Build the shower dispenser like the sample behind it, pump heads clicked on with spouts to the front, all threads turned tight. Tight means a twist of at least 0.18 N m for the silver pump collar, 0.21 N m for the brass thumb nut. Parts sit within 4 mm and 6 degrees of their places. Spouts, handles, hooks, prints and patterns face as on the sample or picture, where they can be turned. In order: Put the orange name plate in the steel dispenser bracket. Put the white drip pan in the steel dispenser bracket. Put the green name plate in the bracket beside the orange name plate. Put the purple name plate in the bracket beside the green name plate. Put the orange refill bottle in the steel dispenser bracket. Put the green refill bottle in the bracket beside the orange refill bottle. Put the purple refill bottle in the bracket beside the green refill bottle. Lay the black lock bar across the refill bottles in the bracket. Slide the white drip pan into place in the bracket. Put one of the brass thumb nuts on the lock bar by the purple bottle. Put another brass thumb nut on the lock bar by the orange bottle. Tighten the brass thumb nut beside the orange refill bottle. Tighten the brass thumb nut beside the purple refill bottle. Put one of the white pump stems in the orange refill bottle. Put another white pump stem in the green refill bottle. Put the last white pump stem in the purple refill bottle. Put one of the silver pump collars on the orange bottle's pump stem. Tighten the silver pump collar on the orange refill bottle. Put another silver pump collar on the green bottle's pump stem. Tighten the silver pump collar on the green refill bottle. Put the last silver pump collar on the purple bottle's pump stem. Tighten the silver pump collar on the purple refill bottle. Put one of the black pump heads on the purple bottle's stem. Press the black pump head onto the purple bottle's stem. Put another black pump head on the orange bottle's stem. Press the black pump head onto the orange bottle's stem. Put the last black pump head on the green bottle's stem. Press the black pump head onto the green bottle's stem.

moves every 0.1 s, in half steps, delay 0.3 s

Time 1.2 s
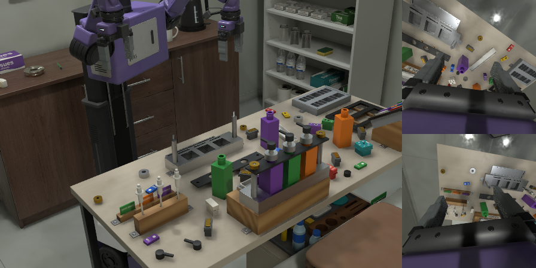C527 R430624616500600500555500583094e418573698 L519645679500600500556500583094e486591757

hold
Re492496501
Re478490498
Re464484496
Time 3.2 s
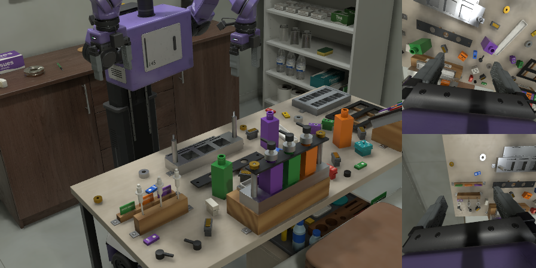C527 R430624591500600500570500571094e427570678 L529645637500600500570500571094e509590723

R499496506 B515500488
L496494509
hold
hold
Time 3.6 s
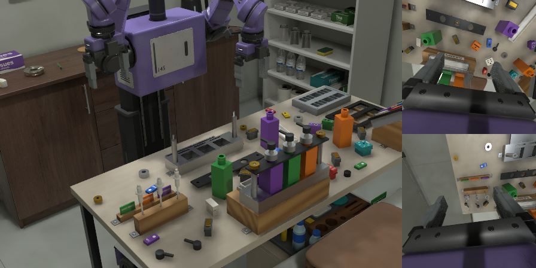C527 R429625579500600500576500565094e434570665 L532646616500600501576500565094e520590702

L502500500
hold
hold
hold
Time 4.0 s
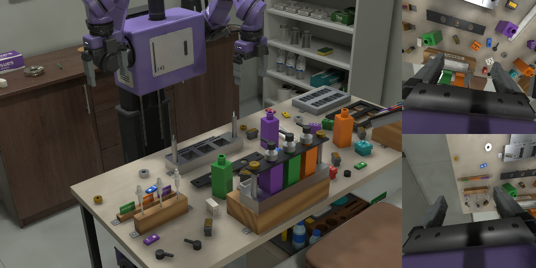C527 R428624581500600500576500565094e435570664 L531645618500600500576500565094e521590701

hold
hold
hold
hold
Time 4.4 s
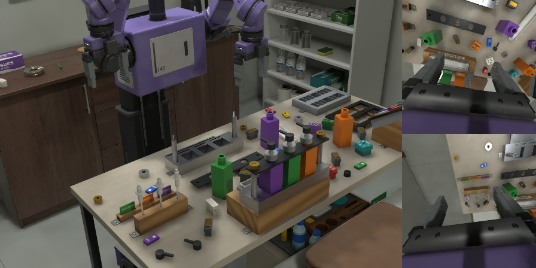C527 R429624580500600500576500565094e435571664 L532645618500600500576500565094e521590701

R505512497500512500460 L513496521500500500460
R511528494500528500460 L526494545500500500460
R518558489500548500460 L548500582500500500476
R527586486500562500460 L564512609
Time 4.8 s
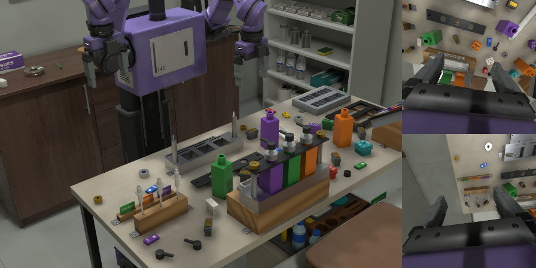C527 R429624580500600500576500565094e435570664 L532645617500600500576500565089e521590701

R529610483500570500500e556532473 L575524627
R529622483500574500500e548532470 L578532634
R530628481498574500500e535528464 L577536636
R527628483498572500500e518520458 L577538636
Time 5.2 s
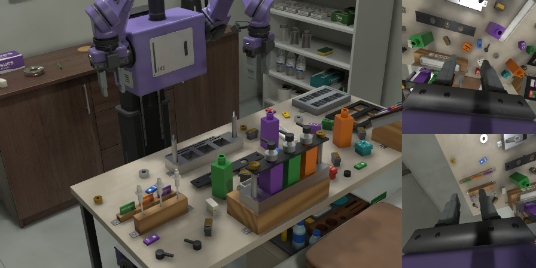C527 R432635578500600500592500540026e439573662 L540646632500600500576500565050e525582712

R527630483498572500500e510520453 L577540636
R527630483500570500500e508524446 L577542636
R529630483500570500500e507528440 L578546634
R527628483500568500500e515538440 L578546632
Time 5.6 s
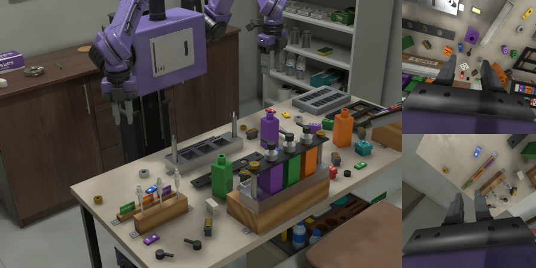C527 R437658575500600500600500497024e446578655 L554652655500600499576500565050e531575731

R525614484498560500500 L568542618
R521598487498550500500 L559536602e528520580
R518586489498544500500 L551532588e560550596
R516582489498540500500 L552532586e601604628
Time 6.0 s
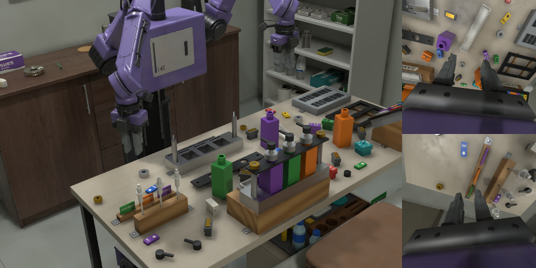C527 R442680572500600501590501456024e448583645 L567660678500600499576501565050e538574750

R516582489498538500500 L553536589e620660645
R518578491498536500500 L559540592e609702641
R513570494500530500500 L564544597e580732622
R509558495500522500500 L563548601e546748598
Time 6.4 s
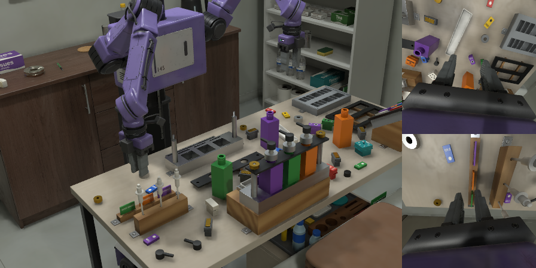C527 R445696569500600500574500433024e452591638 L575665694499600500577501564050e547582767

R503540496500514500500 L555550589
L542548571
L526534545e490590521
L514518525
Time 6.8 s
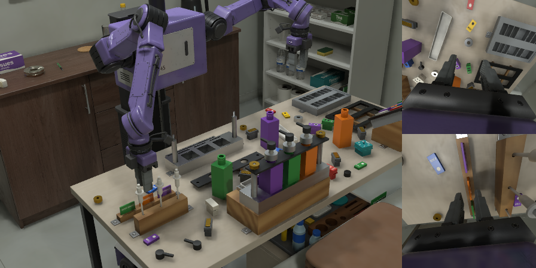C527 R447708568500600501562501421024e455599632 L585673711499600499577501564050e563620790

hold
hold
hold
R500500500
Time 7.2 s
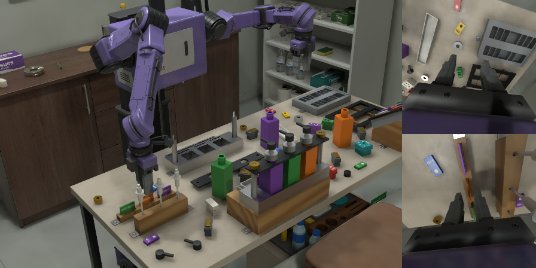C527 R447709568500600500560501420024e456600631 L590678718500600499576501565050e562642795

hold
hold
hold
hold
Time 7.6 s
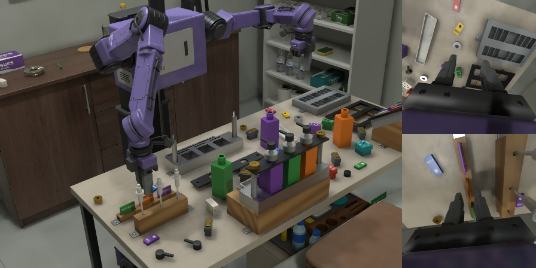C527 R447710568500600500560501420024e456600631 L590678718500600500576500565050e562642795

R500518500
R500534502 L502500502
R500546502
R500544500 L500500500
R500530500
hold
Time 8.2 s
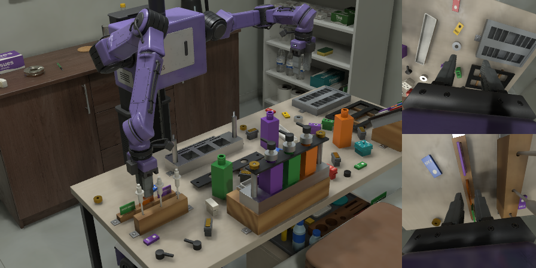C527 R447713568500600501560501420024e456601630 L590678718500600500576500565050e562642795

hold
hold
R500500500500500500476
hold
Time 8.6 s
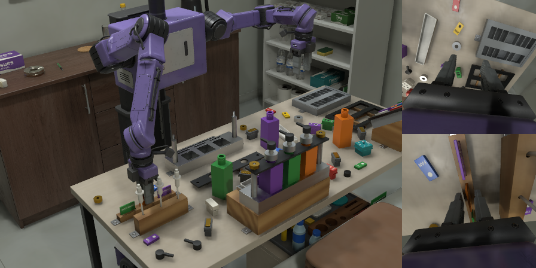C527 R447718568500600500560501420024e456605628 L590678718500600500576500565050e562642795

hold
hold
R498496500
R498480500
R500458500500498500500
